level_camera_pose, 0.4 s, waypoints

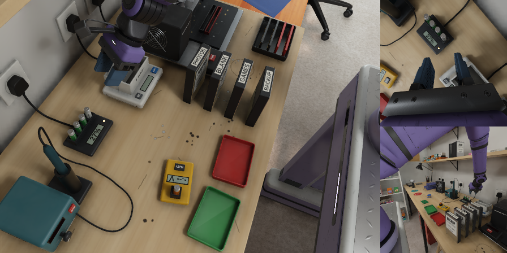R -144 565 467, -47 82 -34, -59 1 81, 40. Camera 719, 8 86 51, 100 -9 0
R464641367453582466441501581040

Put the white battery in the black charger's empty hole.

R466640368454582466441501581040
